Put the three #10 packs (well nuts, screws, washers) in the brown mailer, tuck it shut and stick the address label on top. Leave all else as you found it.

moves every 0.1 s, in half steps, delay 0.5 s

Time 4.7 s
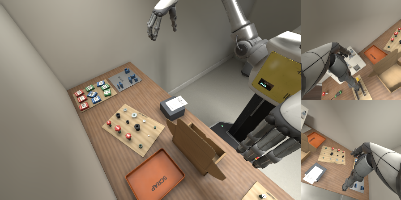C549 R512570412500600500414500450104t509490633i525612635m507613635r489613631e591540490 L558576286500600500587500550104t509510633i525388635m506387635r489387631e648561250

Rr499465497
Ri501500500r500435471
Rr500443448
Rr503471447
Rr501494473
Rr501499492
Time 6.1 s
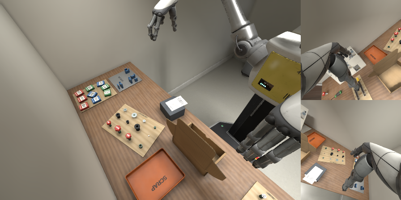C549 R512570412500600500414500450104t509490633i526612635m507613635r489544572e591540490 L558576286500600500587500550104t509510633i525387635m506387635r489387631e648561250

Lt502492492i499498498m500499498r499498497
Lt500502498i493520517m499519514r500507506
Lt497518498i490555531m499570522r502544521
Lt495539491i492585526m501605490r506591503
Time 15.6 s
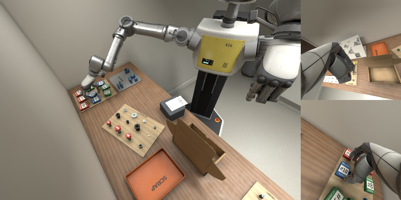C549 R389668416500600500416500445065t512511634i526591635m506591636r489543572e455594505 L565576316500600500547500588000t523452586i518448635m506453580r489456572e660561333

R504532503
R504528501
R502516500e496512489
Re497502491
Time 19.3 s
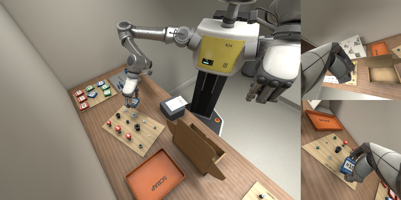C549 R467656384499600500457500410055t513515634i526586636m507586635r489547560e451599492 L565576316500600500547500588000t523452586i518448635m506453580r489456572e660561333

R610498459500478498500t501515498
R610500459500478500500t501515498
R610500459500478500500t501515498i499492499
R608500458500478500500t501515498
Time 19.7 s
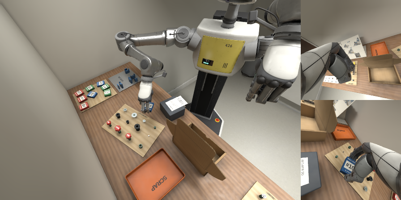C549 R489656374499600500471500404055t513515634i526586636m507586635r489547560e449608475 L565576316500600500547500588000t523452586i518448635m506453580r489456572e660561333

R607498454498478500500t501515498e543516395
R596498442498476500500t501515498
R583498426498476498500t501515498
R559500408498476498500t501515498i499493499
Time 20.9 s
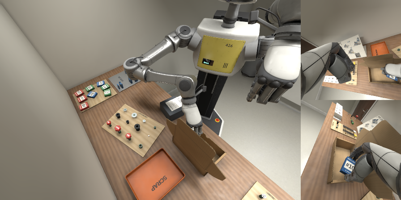C549 R542657335500600501520501402055t513515634i526586635m507586635r489547560e469620417 L565576315500600500547500588000t523452586i518448635m506453580r489456572e660561333

R501530496t501515498
R501558494t501515498
R501576496500498500500t501515498
R498582502t501515498e507548509
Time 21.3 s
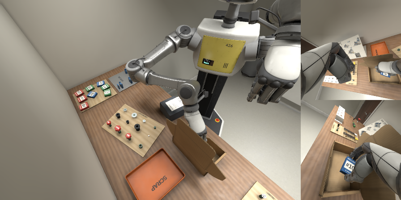C549 R543657328500600500524500403055t513515634i526586635m507586635r489547560e472619413 L565576315500600500547500588000t523452586i518448635m506453580r489456572e660561333

R499574504t501515498e507542509
R499560504t501515498
R500544502t501515498
R500534502t501515498
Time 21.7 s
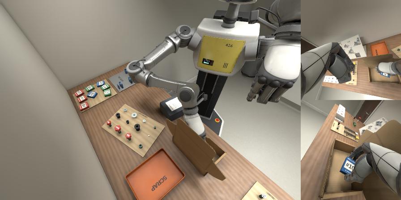C549 R543663327500600500524500403055t513515634i526586635m507586635r489547560e473623413 L565576315500600500547500588000t523452586i518448635m506453580r489456572e660561333

R502518502t501515498
Rt501515498
Rt501515498
Rt501515498
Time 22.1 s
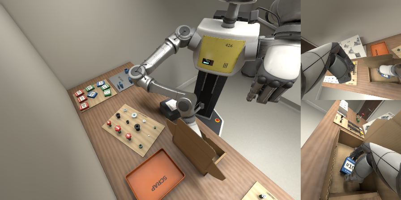C549 R543678327500600501525501403055t513515634i526586635m507586635r489547560e474632415 L565576315500600500547500588000t523452586i518448635m506453580r489456572e660561333

Rt501512499i499495500m500495500
R500502502t500504500i500498500m500498500
R500500502t500499500i500501500m500501500
R500498502
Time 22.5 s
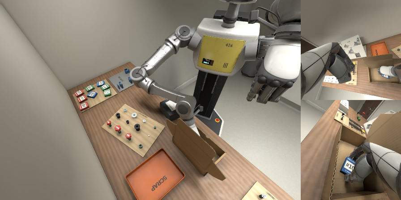C549 R543682327500600500525500403055t513515634i526585635m507586635r489547560e475635416 L565576316500600500547500588000t523452586i518448635m506453580r489456572e660561333

R500490502i500501500m500501500
R500460502t500500499i500502500m500502500
R500424502t500498500i500504500m500503500
R501396506500502500500t499496500i500504500m500504500
R497390516500506500500r500499502
R489410543498516500500t500499500r500498505e478450511
R479438570498528500500r500499506e469468529
R472468587498536500500t500501500r500499506
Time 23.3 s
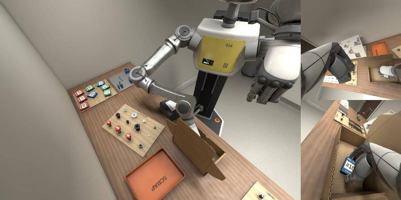C549 R543679327500600500525500403059t512513634i526587635m507588635r489547560e474633416 L565576315500600500547500588000t523452586i518448635m506453580r489456572e660561333

R467488592498540498500r500499505
R460498589498540498500r500498504
R449500581498540500500r500499503
R435500567498540500500
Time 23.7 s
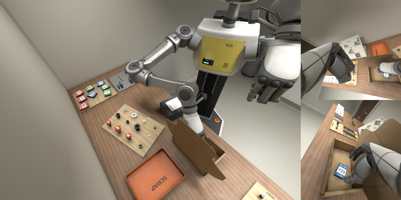C549 R542659330500600499520499402066t512509634i526591635m507591635r489546562e471622415 L565576315500600500547500588000t523452586i518448635m506453580r489456572e660561333

R418500556498540500500r500500501
R405502548498540500500e466490574
R400502545498540500500
R396500542498542500500
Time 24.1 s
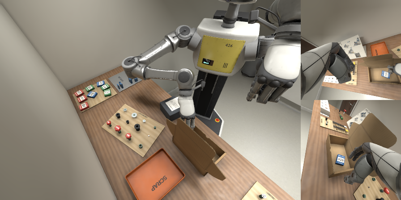C549 R535655348501600496493496400066t512510634i526591635m507592635r489544569e464622425 L565576316500600500547500588000t523452586i518448635m506453580r489456572e660561333

R398500543496540499500
R398500541496540499500
R398500541498540500500
R398498541498542500500e484476572
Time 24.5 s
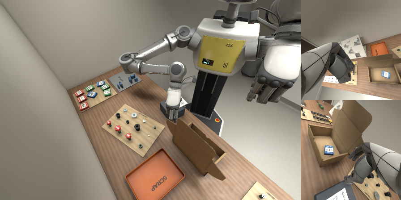C549 R519655359501600493466494406065t512510634i526591635m507592635r489544571e457623440 L565576315500600500547500588000t523452586i518448635m506453580r489456572e660561333

R398498541496540499500e489472571
R398498541496540499500
R398498541496540499500
R400498541496540499500
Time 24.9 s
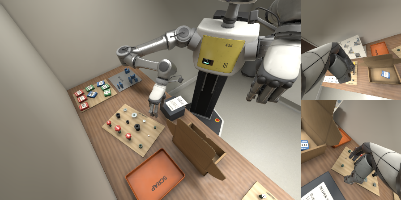C549 R496655369500599490438492422065t512510634i526591635m507592635r489544571e451620461 L565576316500600500547500588000t523452586i518448635m506453580r489456572e660561333

R400498541498540500500
R400498541498540500500e501474543
R401496539496540501500
R400496541496540501500
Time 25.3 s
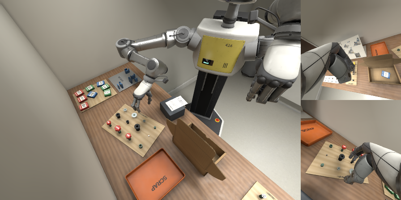C549 R474655377498599488418491443065t512510634i526591635m507592635r489544571e449614476 L565576316500600500547500588000t523452586i518448635m506453580r489456572e660561333

R400498541496540499500
R400496541496540499500
R401498539498540500500
R401496539498540500500e499492506
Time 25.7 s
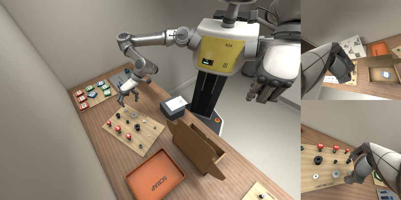C549 R456655384496599486407492465065t512510634i526591635m507592635r489544571e450610484 L565576316500600500547500588000t523452586i518448635m506453580r489456572e660561333

R401498539496542499500e500498498
R403496539496542501500e499502494
R403498539496540501500e498510489
R401496539498540502500e497512481
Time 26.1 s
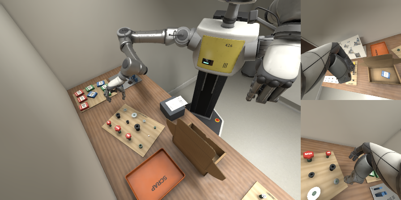C549 R435655393493599485401492493065t512510634i526591635m507592635r489544571e450606491 L565576316500600500547500588000t523452586i518448635m506453580r489456572e660561333

R401496539498540500500e494512475
R403498539496540499500
R401496537496540501500
R403498539496540501500
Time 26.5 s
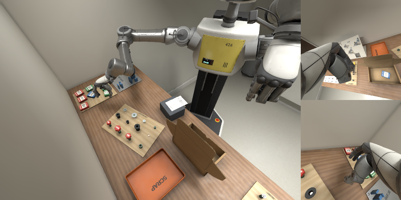C549 R413655401491598485403494522065t512510634i526591635m507592635r489544571e451604492 L565576316500600500547500588000t523452586i518448635m506453580r489456572e660561333

R403498537498540502500
R405512536498538502500
R414528531498534502500
R444548521498524502500
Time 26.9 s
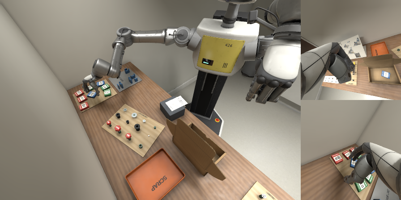C549 R392655409488598486413496549065t512510634i526591635m507592635r489544571e450606489 L565576316500600500547500588000t523452586i518448635m506453580r489456572e660561333

R474556510500512502500
R493546503
R500528500499502504500e501512484
R502512500
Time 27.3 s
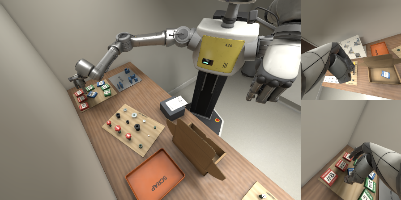C549 R371656417485598487430499571065t512510634i526591635m507592635r489544571e449611479 L565576316500600500547500588000t523452586i518448635m506453580r489456572e660561333

hold
hold
hold
R504506501t501504500i500496500m500497500
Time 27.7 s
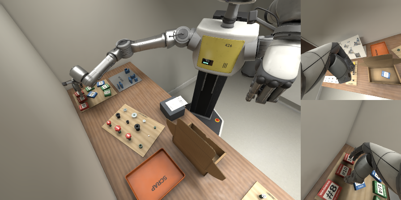C549 R363666420484598488439500579065t512510634i526591635m507592635r489544571e450617471 L565576316500600500547500588000t523452586i518448635m506453580r489456572e660561333

R504514501t501505500i500495500m500495500
R502520502t501505500i500495500
R502520502t500503500i500499500m500499500
R502522502t500508500i499496500m500497500r500500498
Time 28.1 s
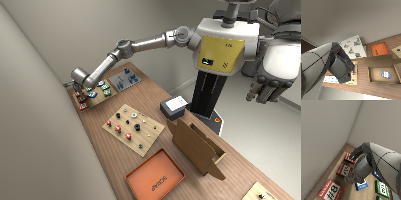C549 R362668420483598488439499579065t512510634i526591635m507592635r489544571e450617471 L565576316500600500547500588000t523452586i518448635m506453580r489456572e660561333

R502524500t500499500i499500500m500500501r500499500
R502526500t500504500i500497500m500497500r500500499
R504526501t500497500i500501500m500499500r500500501
R504520503m500499500
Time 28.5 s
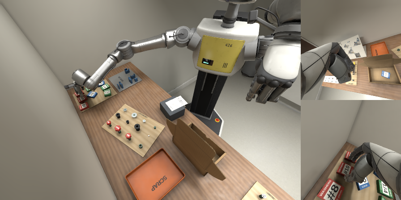C549 R362671420483598488439499579056t513515634i526586635m507587635r489544571e450618471 L565576316500600500547500588000t523452586i518448635m506453580r489456572e660561333

R504512503m500501500
hold
R504502501
hold
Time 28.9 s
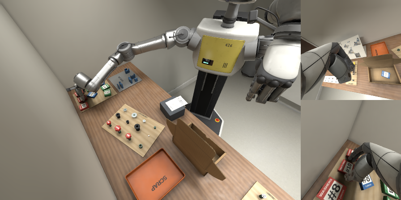C549 R362678420483598488439499579050t513518634i525584635m507585635r489543570e451622470 L565576316500600500547500588000t523452586i518448635m506453580r489456572e660561333

hold
Rt501504500i500497500m500497500
R504504501t501505500i500493500m500493500
R504506501t501505500i500495500m500495500
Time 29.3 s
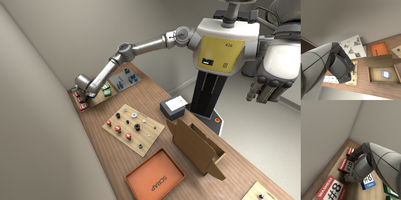C549 R362679420482598488439499579053t513516634i525585635m507585635r489543571e451623470 L565576316500600500547500588000t523452586i518448635m506453580r489456572e660561333

R502506500t501504500i500495500m500496500
Rt500503500i500499500m500499500
R504494501t501509499i500497500m500497500r500500498
R504466501t501514498i500495499m500495499r500500497
R504434501t501515498i500494499m499494499r500500497
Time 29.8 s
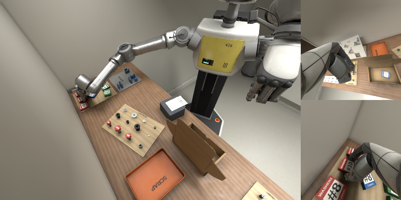C549 R362680420482598488439499579046t513519634i525581635m507581635r489543571e451623469 L565576316500600500547500588000t523452586i518448635m506453580r489456572e660561333

R506402501500498500500t501515497i499492498m499492498r500500497
R512392498500496500500t501515498r500500497e493448505
R538404488502486500500t501515498m500492498r500500497e494454523
R566430478504476501500t501515497r500501497e497462544
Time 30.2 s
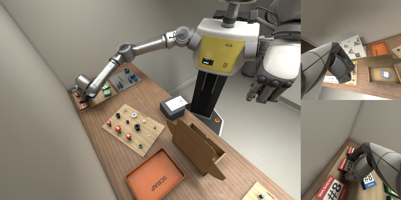C549 R362680420482598488439499579045t514520634i525580636m507581635r489543570e451623469 L565576316500600500547500588000t523452586i518448635m506453580r489456572e660561333

R588464471504468501500t501515497r500501497
R598486467504464501500t501515497r500501497
R601498463504460499500t501515497r500501497
R603500464504460499500t501515497
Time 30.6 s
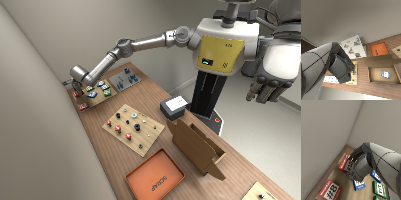C549 R363661420482598488437499578043t514521634i525580635m507580635r489544566e450615472 L565576316500600500547500588000t523452586i518448635m506453580r489456572e660561333

R605500462502460498500t501515497r500501499
R605498462502460498500t501515497r500501499
R603500464504460499500t501515497e502490512
R603500464504460501500t501515497e501492508
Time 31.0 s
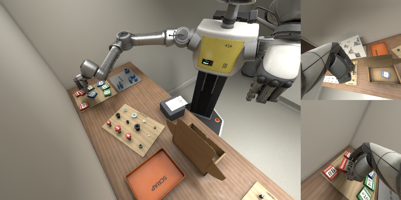C549 R381654413483598487421495562043t514520634i525580635m507580635r489545562e450609484 L565576316500600500547500588000t523452586i518448635m506453580r489456572e660561333

R603500462504460501500t501515497e500494502
R605502462504460499500t501515497
R603500462504462499500t500515497
R603500462502462498500t500515497
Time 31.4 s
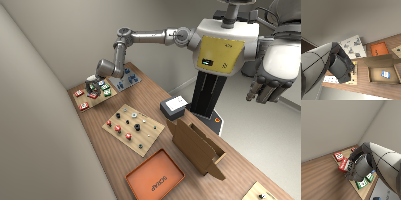C549 R402655405487598485408493537043t514520634i525580635m507580635r489546560e450606491 L565576316500600500547500588000t523452586i518448635m506453580r489456572e660561333

R603500462502460500500t500515497
R603498462504460501500t500515497i500493499
R603500462504460501500t500515497
R603500462504460501500t500515497e496518461
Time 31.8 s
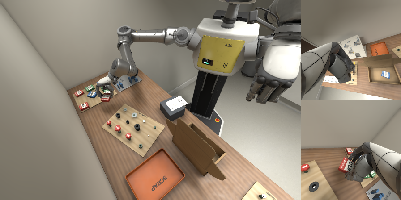C549 R425655396490598486401491507043t514520634i525580635m507580635r489546560e451605492 L565576316500600500547500588000t523452586i518448635m506453580r489456572e660561333

R603500464504460499500t500515498
R605498462504460499500t500515498
R603498462504460501500t500515498
R603500462504460501500t500515497
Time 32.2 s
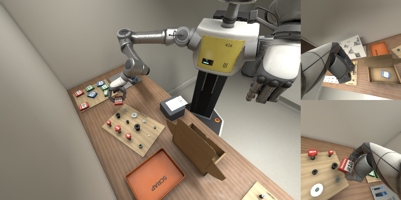C549 R443655389493599486402490483043t514520634i526580635m507580635r489546560e450608489 L565576316500600500547500588000t523452586i518448635m506453580r489456572e660561333

R603500464504460501500t500515497e504526438
R603498464502462500500t500515497e507522432
R603498464502462500500t500515497e509518429
R603500464504462501500t500515497
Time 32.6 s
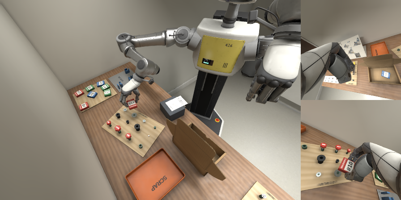C549 R463655381496599487411491456043t514520634i526580635m507580635r489546560e449612481 L565576316500600500547500588000t523452586i518448635m506453580r489456572e660561333

R601498463504460501500t500515497
R603500464504460501500t500515497
R601498463504460501500t500515497
R601498463504462501500t500515497
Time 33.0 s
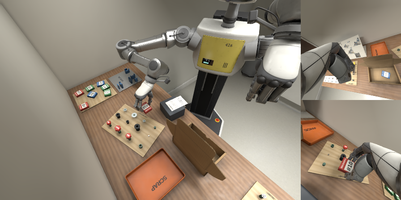C549 R484656373497599489426491433043t514520634i526580635m507580635r489546560e450617469 L565576316500600500547500588000t523452586i518448635m506453580r489456572e660561333

R601498461502462498500t500515497e528510424
R601500461502460498500t500515497e532504424
R592498458504460501500t500515497
R583498450504462501500t500515497
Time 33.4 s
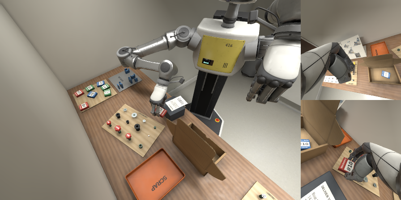C549 R505656365499600492448493415043t514520634i526580635m507580635r489546560e453621453 L565576316500600500547500588000t523452586i518448635m506453580r489456572e660561333

R565498437502462500500t500515497
R548500425502462500500t500515497
R536498417502462500500t500515497
R530498416502462500500t500515497
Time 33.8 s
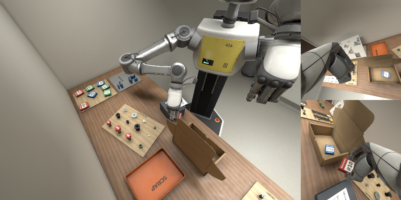C549 R525656357500600495473495404043t514520634i526580635m507580635r489546560e459623437 L565576315500600500547500588000t523452586i518448635m506453580r489456572e660561333

R524498427502468498500t500515498
R519498442500474498500t500515498
R510496463498484500500t500515497
R503496478498490500500t500515497
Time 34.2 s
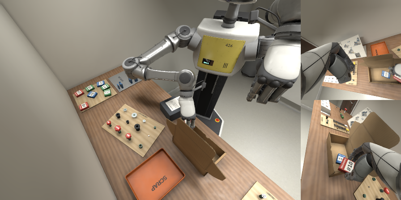C549 R538656343500600498500498400043t514520634i526580635m507580635r489546560e466622423 L565576315500600500547500588000t523452586i518448635m506453580r489456572e660561333

R501498492t500515497
Rt500515497
Rt500515497
Rt500515497
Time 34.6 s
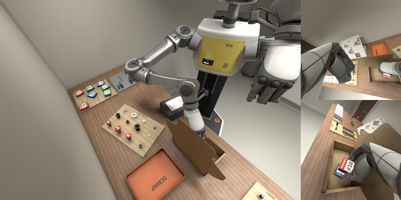C549 R543656329499600501522501403043t514520634i526580635m507580635r489546560e471620414 L565576315500600500547500588000t523452586i518448635m506453580r489456572e660561333

Rt500515497
Rt500515497
R498500502t500515497
R495500503t500515497
Rt500515497
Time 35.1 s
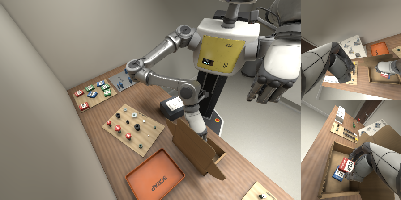C549 R543656327500600500525500403043t514520634i526580635m507580635r489546560e473619412 L565576315500600500547500588000t523452586i518448635m506453580r489456572e660561333

Rt500515497
Rt500515498i499492499
Rt500515498m500492498
R500512502t500515497e502502498
R500538502t501516497i499493499
R500562502t501516497
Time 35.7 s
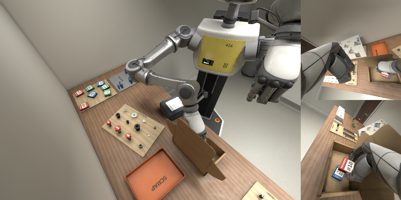C549 R542657327500600500525500403043t514520634i526580635m507580635r489546560e472620413 L565576315500600500547500588000t523452586i518448635m506453580r489456572e660561333

R500572502t501515497
R500566502t501515497
R499548504t501515497
R501534504t501515497
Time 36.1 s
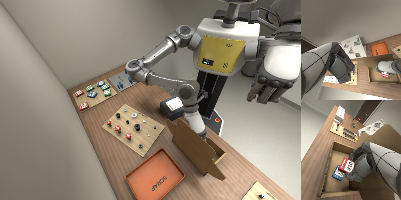C549 R542657327500600500525500403043t514520634i526579635m507580635r489546560e472620413 L565576315500600500547500588000t523452586i518448635m506453580r489456572e660561333

R501526504t501515497
R502518502t501515498
Rt501515498
Rt501515498
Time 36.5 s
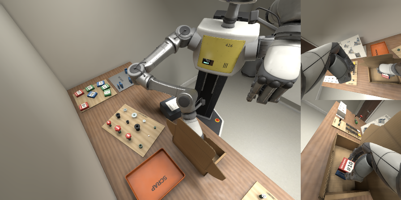C549 R542671327500600500525500403043t514520634i525580635m507580635r489546560e473628415 L565576315500600500547500588000t523452586i518448635m506453580r489456572e660561333

Rt501516497
Rt501516497
R500500502t500508499i500497500m500496499
R500498502t500499500i500499500m500499500
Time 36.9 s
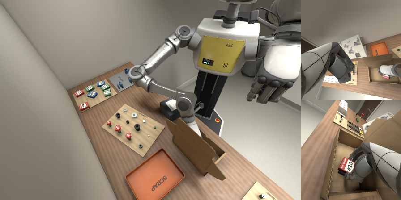C549 R542677327500600500525500403043t514520634i525579635m507580635r489546560e474632416 L565576315500600500547500588000t523452586i518448635m506453580r489456572e660561333

R500496502i500501500m500501500
R502494502
R502474502t500500499i500501500m500501500
R502442502t500499500i500501500m500501500
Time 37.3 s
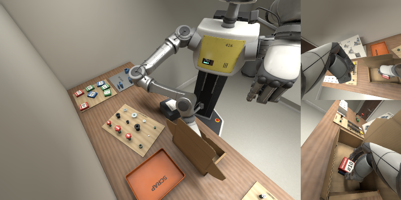C549 R542677327500600500525500403043t514520634i525579635m507580635r489546560e474632416 L565576315500600500547500588000t523452586i518448635m506453580r489456572e660561333

R497414508t499496500i500504500m500504500e489442490
R493400519500502500500m500504500r500500501e482434499
R479414541500508500500t500499500i500503500r500498505e473446518
R464446573500514500500r500499506
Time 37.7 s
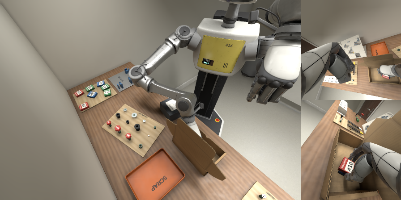C549 R542677327500600500525500403047t513518634i525581635m507581635r489546560e474632416 L565576315500600500547500588000t523452586i518448635m506453580r489456572e660561333

R452478596502518500500i500501500r500499506
R449494605502518500500m499500500r500499506
R445500603502520500500r500499505
R438502597502522500500
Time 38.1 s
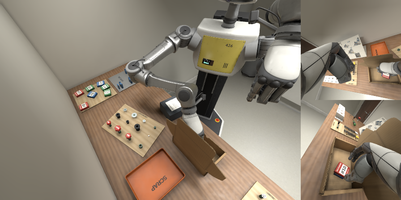C549 R541658331500600499522499403054t513515634i526585635m508585635r489546562e470620416 L565576315500600500547500588000t523452586i518448635m506453580r489456572e660561333

R426502583502524500500
R410500567502528500500e462478599
R401500551502530500500
R394498540502530500500
